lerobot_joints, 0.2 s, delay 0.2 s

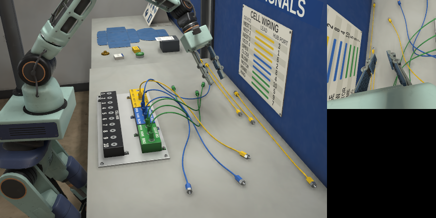R joints -1 35 30 90 -61 63 -54, 636 76 177, 40 -45 -80, -89 -41 -21, 40. Torso joints 355. Base. Camera 414 -1180 687, 2 89 -45, 100 -4 -3
{"j1.pos": -1.2, "j2.pos": 35.0, "j3.pos": 29.9, "j4.pos": 90.3, "j5.pos": -61.3, "j6.pos": 63.4, "j7.pos": -53.6, "grip.pos": 29, "t1.pos": 355.3, "forward.pos": 0.0, "left.pos": 0.0, "turn_left.pos": 0.0}

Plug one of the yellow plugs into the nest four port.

{"j1.pos": -18.5, "j2.pos": 59.7, "j3.pos": 19.2, "j4.pos": 65.0, "j5.pos": -77.1, "j6.pos": 78.5, "j7.pos": -56.9, "grip.pos": 29, "t1.pos": 355.2, "forward.pos": -0.1, "left.pos": 0.0, "turn_left.pos": 0.0}
